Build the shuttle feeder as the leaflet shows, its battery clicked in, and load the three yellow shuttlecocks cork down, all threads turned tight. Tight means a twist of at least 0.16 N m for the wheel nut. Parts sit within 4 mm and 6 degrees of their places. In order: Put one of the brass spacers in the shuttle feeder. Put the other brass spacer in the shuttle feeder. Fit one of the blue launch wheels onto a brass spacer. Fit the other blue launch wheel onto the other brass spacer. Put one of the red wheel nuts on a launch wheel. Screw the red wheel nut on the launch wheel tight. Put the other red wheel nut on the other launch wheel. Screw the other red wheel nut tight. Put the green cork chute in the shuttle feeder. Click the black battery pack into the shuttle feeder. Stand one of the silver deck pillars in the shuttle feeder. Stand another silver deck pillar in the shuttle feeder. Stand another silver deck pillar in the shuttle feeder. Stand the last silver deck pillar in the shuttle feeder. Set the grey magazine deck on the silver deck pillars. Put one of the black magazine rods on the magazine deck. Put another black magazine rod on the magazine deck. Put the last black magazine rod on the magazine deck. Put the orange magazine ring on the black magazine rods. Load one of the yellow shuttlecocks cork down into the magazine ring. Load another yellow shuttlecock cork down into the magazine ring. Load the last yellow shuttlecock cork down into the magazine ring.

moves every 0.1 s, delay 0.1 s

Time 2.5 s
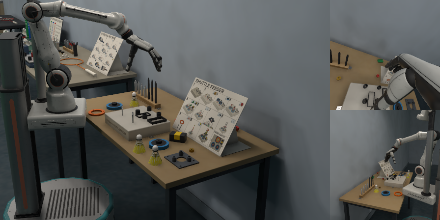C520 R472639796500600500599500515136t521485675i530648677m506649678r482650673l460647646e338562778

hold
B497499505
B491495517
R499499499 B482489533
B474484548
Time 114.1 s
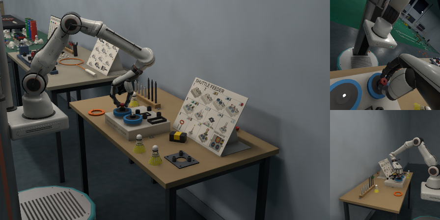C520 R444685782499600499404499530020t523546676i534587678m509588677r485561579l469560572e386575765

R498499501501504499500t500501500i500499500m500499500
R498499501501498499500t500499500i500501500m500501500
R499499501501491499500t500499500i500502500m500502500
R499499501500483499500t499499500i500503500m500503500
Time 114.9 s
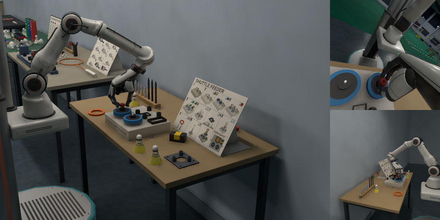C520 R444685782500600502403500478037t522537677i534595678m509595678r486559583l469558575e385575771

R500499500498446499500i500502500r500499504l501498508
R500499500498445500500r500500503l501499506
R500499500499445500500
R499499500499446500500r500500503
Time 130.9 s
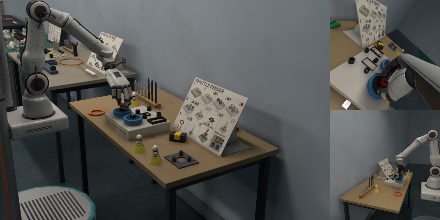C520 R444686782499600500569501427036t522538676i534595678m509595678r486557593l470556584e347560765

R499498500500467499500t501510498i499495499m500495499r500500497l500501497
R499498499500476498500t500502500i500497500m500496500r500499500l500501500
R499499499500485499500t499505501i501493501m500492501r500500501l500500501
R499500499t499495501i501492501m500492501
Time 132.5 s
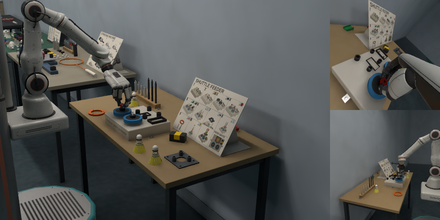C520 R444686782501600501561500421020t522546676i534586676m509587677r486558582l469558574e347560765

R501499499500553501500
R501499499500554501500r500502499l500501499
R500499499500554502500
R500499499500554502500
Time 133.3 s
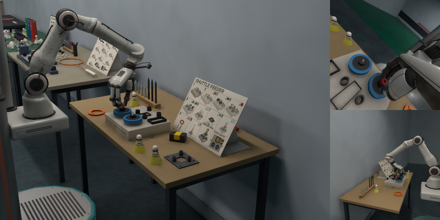C520 R444686782501600499422500437019t516547675i534585676m510590677r486560580l469560572e381573775

R497499501501524501500
R498499501501515500500
R497499501501507500500t512524492
hold
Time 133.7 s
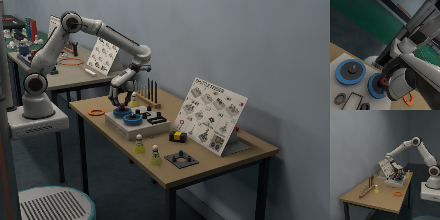C520 R444686782500600499409500458019t515547675i534586677m509588677r485561579l469560572e384574774

Rt513525492i497490497
R499499500
hold
Rt513525492
R499499500501502500500
R499499500500507500500
R499499500500514500500t514525491i497488496
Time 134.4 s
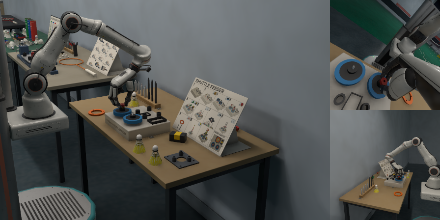C520 R444686782500600500409500460019t517547675i534587677m509588677r485561579l469560572e385575773

R499499499500522499500
R499499500501527499500
R499499500501529500500
R499499500501527500500
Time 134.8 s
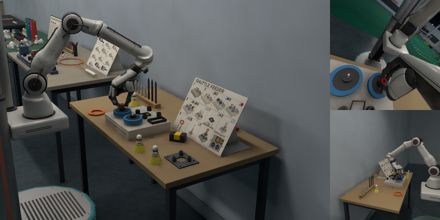C520 R444686782500600499401500486020t518547675i534587677m509588677r485561579l469560572e386575771

R499499498501521500500m499490496r500501500
R499499498501513499500
hold
hold
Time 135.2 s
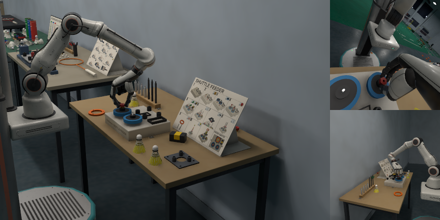C520 R444686782500600500401500517019t520547675i534588677m509585676r486561579l469560572e387575767

R498499499500501500500
hold
hold
Rt507516495i498491497m500495498
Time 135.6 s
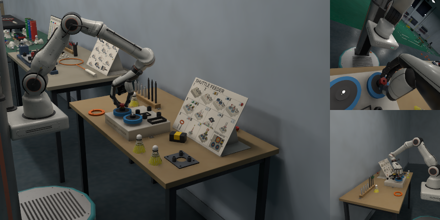C520 R444686782500600500402500518021t520545676i534588678m508586677r486561579l469560572e387575767

R499498499t501503500i500499500m500499500
Rt500499500i500501500m500501500
Rt500499500i500502500m500501500
R499499499t501499500i500502500m500502500
Rt501498500i500502500m500502500
Rt501493500i500507500m500508500r500498503l501498503
Rt501492500i499506500m500509500r500496505l500498504
Rt501494501m500507501r500497509l501497508
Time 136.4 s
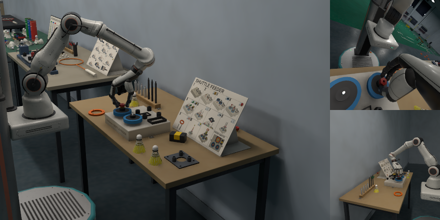C520 R444686782500600500402500518032t520540676i534594677m508592677r486560581l469559574e387575767

R499494500r500499506l501499504
R499488500r500500504l501500502
R499485499r500500503l500500502
R499486500r500500503
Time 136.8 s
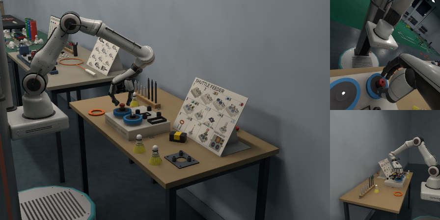C520 R444683782500600500402500518040t521535677i533597678m508597678r486558589l469557579e386574767

R499491500r500500503l500500502
Rr500500503l501500502
Rl501500502
hold
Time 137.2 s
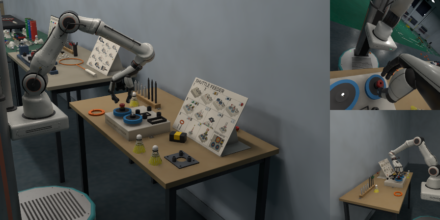C520 R444680782500600500402500518040t521535677i533597678m508597678r486557593l469557583e384573766

Rl500499501
Rt500496501i500507502m500496498
Rt500481503i497523504m499478483
Rt500468502i493536502m499469460
Rt501457497i493540497m500474443l501500501
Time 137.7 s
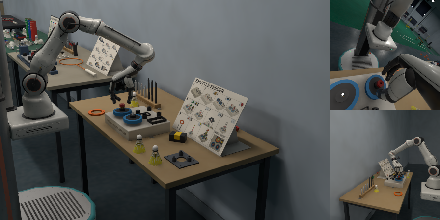C520 R444680782500600500402500518053t521524679i532613681m508582666r486557593l469556584e384573766

Rt501468496i492528495m501488455
Rt500481496i494514496m501497472
Rm501498488
Rm501499493
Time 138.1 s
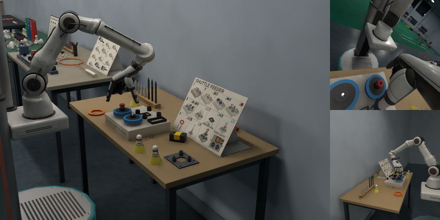C520 R444680782500600500402500518099t521485675i522648676m508562608r486557593l470556585e384573766

Rt500499500m500500497
hold
hold
R500496500501498498500t500511502i500489502
R501493500502496497500t500517502i500483502
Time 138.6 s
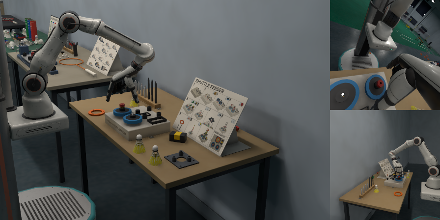C520 R444680782500600500402500518099t521484675i521648676m509562605r486557593l470556585e384573766

R501491500502492495500t500515501i500484501
R502490500503488493500t500510500i500489500
R503489501504486491500t500509500i500489500
R504490502504484491500t500511500i500489500
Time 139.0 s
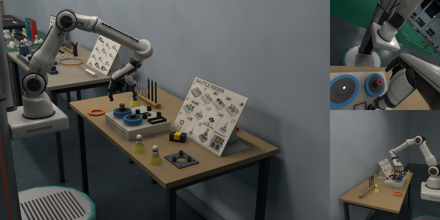C520 R445676782507600504400507506072t521502677i522629678m509562605r486557593l470556585e380571766

R505492502503483492500t500510500i500489500
R505492501503483492500t500509500i500489500
R505492500503483493500t500509500i500488500
R504492500503483493500t500509500i500488500
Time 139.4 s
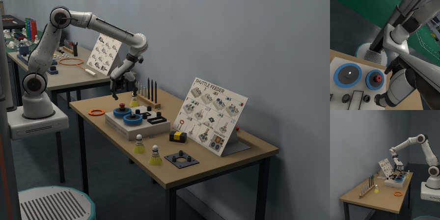C520 R449672784519597514405522479051t521515677i522612678m509562605r486557593l470556585e372566766

R505494501503483494500t500509500i500495500
R505494501503483494500t500510500i500494500
R505494500503483494500t500499500i500498500
R504494500502483495500t500503499i500491499m500500499r500500499l500500499
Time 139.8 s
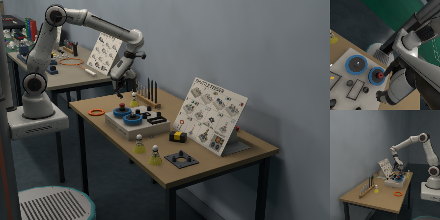C520 R451670785523594525416532457034t521527677i522603678m509562605r486557593l470556585e366564766

R504494500502483495500t500503500i500498500m501500500r500500501l501500500
R505494500502482495500t500506500m500500501
R504494500501482496500t500502500i499500500m500500501r500500501l500500501
R504495500501482496500t500503500i499501500
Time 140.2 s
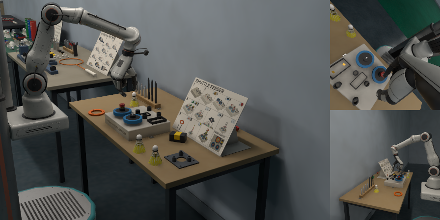C520 R453667785521592534433539437030t522530677i522600678m509562605r486557594l470556584e363563765

R504496500501482496500
R505495500501482496500
R504495500501482496500
R504496500500482497500
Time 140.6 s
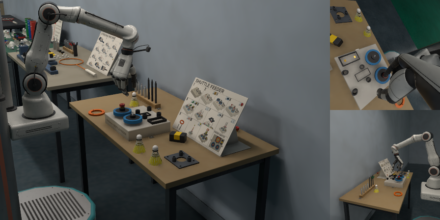C520 R455665786515590541455543422028t522532677i521601678m509562606r486557594l469556585e360562765

R504496500500482497500
R504496500500482497500
R503496500500482497500
R503496500500482497500
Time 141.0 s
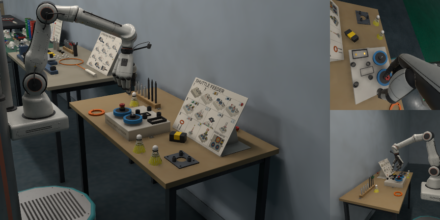C520 R457664786507589545480545413028t522532677i521601678m509562606r486557594l469556585e358562764

R503496500499481497500
R503497500499482498500
R503497501499482498500
R503497500499481498500
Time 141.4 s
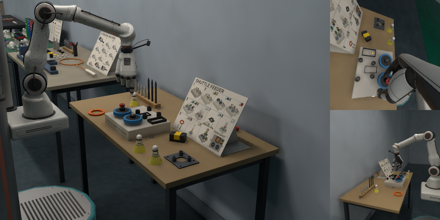C520 R458663787497590544507545411028t522532677i521601678m509562606r486557594l469556585e356561764

R502497500499482498500
R503497500499482498500
R503497501499482498500
R502497501498482498500
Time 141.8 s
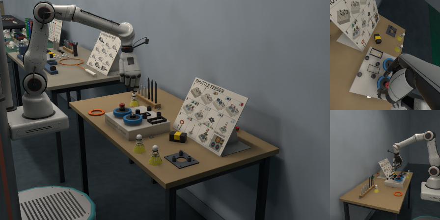C520 R459662787486590541533543416028t522532677i521601678m509562606r486557594l469556585e355561764

R502498501498482498500
R502498501499482498500
R502497500499482498500
R501497500498482498500
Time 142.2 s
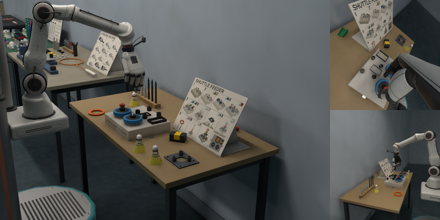C520 R459662787479592534554540426028t522532677i521601678m509562606r486557594l469556585e354561763

R501498501498482497500
R501498501498482498500
R501497501498482498500
R501498501498482498500
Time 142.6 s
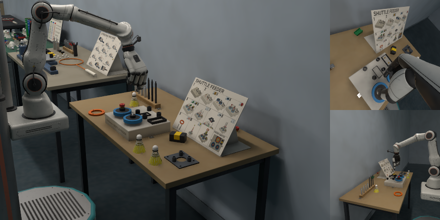C520 R460661787473593524574536443028t522532677i521601678m509562606r486557594l469556585e353560763

R500498501498482498500
R500498501498482498500
R500498501498482497500
R500498501498482497500
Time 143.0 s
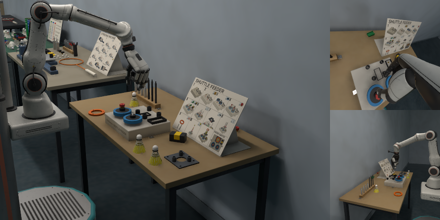C520 R460660787470595511589532468028t522532677i521601678m509562606r486557594l469556585e351560763

R500498501498482497500
R500498501498482497500
R500498501498482497500
R500498500498482497500
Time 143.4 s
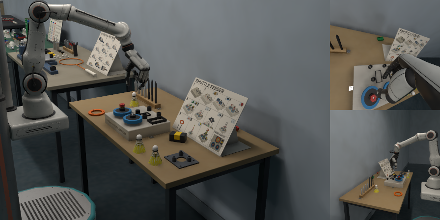C520 R461660787472596499596527493028t522532677i521601678m509562606r486557594l469556585e349560762

R500498501498482497500
R499498501498482496500
R499497501498483496500
R500497500498482496500
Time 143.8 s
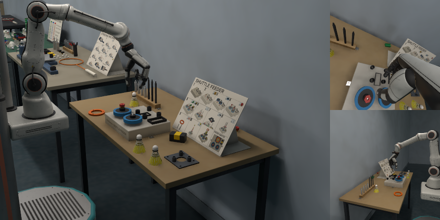C520 R461659787479597488596523519028t522532677i521601678m509562606r486557594l469556585e347559761

R500498501498482496500
R499498501498483496500
R500497501498482495500
R500497501498483494500
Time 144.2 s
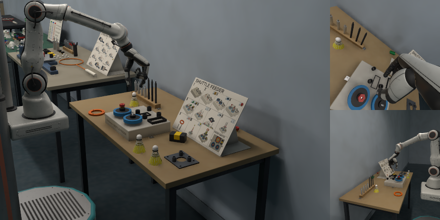C520 R462658787489597480588519543028t522532677i521601678m509562606r486557594l469556585e345559761

R500497501498483494500
R500497500498483494500
R501497500499483494500
R501497501499483493500
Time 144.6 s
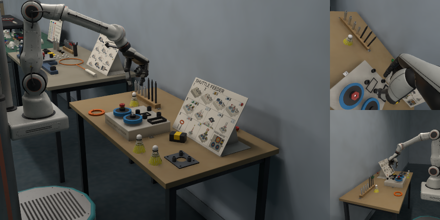C520 R463657787503597475577514562028t522532677i521601678m509562606r486557594l469556585e342559760

R501498501498483493500
R501497500498483492500
R502497500499483492500
R502497501499484492500
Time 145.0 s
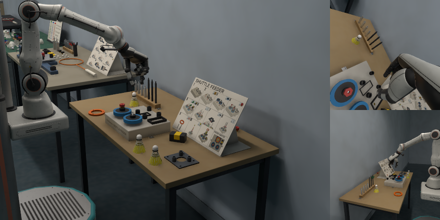C520 R465656788522594476557507582028t522532677i521601678m509562606r486557594l469556585e339559759

R503497501499484491500
R502498500499484490500
R502498500499485490500
R502499500500486491500
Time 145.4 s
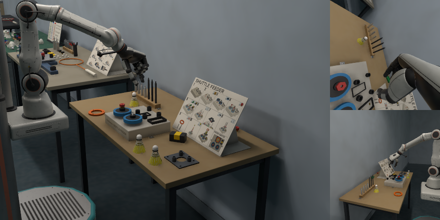C520 R467655789541589482536502593028t522532677i521601678m509562606r486557594l469556585e337559759

R502500500500490493500
R501501499499494495500
hold
hold
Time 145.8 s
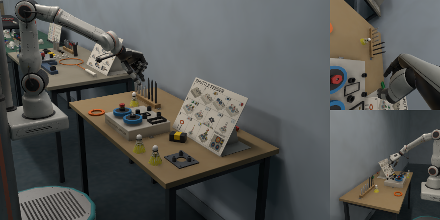C520 R468654789551585487524500597028t522532677i521601678m509562606r486557594l469556585e336559759

hold
R500500500 B500499500
B500495500
B500488500
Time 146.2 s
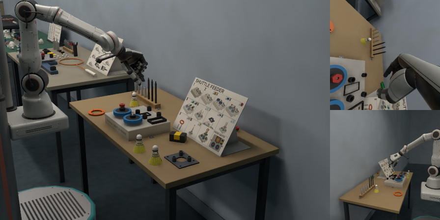C520 R469655789551585487524500597028t522532677i521601678m509562606r486557594l469556585e337559759

B499481501
B499476501
B499470500
B499465500
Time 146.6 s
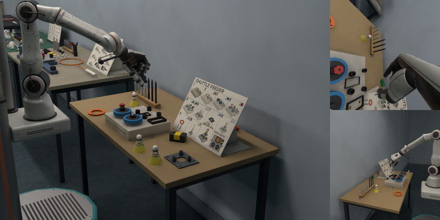C520 R474655780551585487524500597028t522532677i521601678m509562606r486557594l469556585e342559750

B499459500
B498454500
B498449500
B498445500
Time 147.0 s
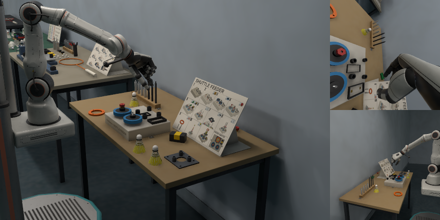C520 R483655763551585487524500597028t522532677i521601678m509562606r486557594l469556585e352559733

B498441500
B498437500
B498434500
B498432500
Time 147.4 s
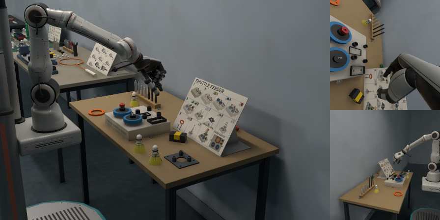C520 R497655740551585487524500597028t522532677i521601678m509562606r486557594l469556585e365559709

B497430500
B497427500
B497426500
B498426500
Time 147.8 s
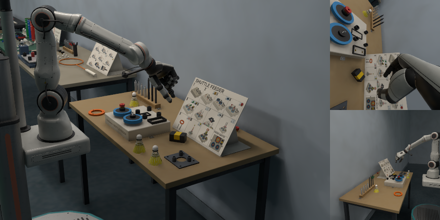C520 R510655716551585487524500597028t522532677i521601678m509562606r486557594l469556585e376559689

B498427500
B498427500
B497428500
B497429500
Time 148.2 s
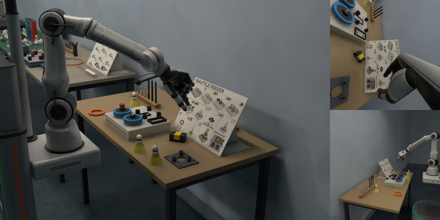C520 R528655685551585487524500597028t522532677i521601678m509562606r486557594l469556585e396559655

B498432500
B498435500
B498438500
B498441500
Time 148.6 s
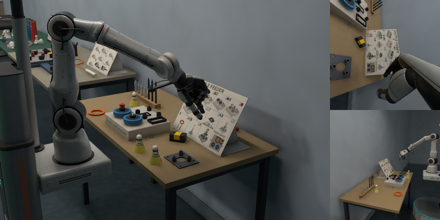C520 R543655660551585487524500597028t522532677i521601678m509562606r486557594l469556585e411559630

B498445500
B498449500
B498455500
B499459500
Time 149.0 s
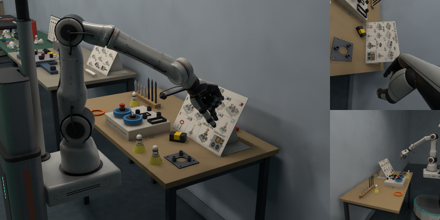C520 R554655640551585487524500597028t522532677i521601678m509562606r486557594l469556585e422559610

B499465500
B499470501
B499475501
B499482500
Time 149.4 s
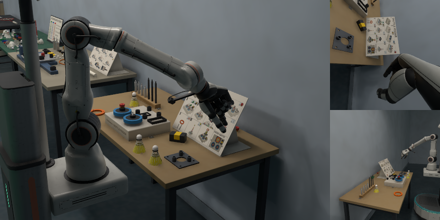C520 R561655629551585488523500597028t522532677i521601678m509562606r486557594l469556585e429559598

B500488499
hold
B500497502
B500495505
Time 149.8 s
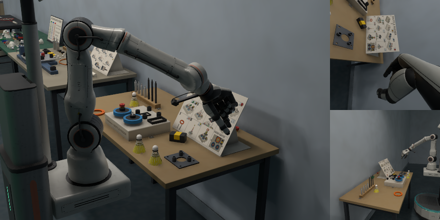C520 R562655626551585488523500597028t522532677i521601678m509562606r486557594l469556585e430559596

B501489509
B502483513
B503478517
B503474521
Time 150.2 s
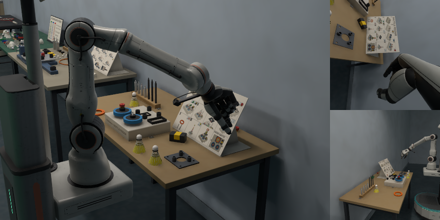C520 R565655626552585489520500598028t522532677i521601678m509562606r486557594l469556585e434559591

B504469525
B505464528
B506459532
B506456536
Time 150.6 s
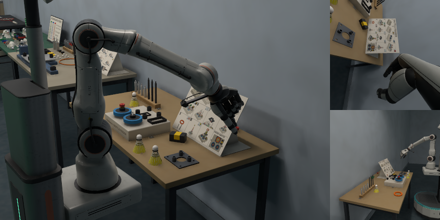C520 R571655627553585494511500599028t522532677i521601678m509562606r486557594l469556585e444559581

B507451540
B507447543
B508444546
B509441548
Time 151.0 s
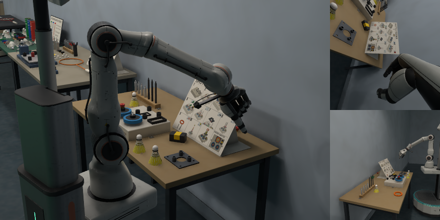C520 R578655629553585499500500600028t522532677i521601678m509562606r486557594l469556585e455559570

B510437550
B510435552
B510433555
B511430556
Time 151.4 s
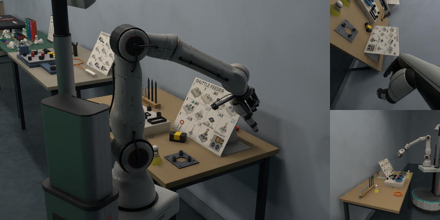C520 R590655633552585509483500598028t522532677i521601678m509562606r486557594l469556585e481559553

B511429557
B511428558
B511428559
B512427559
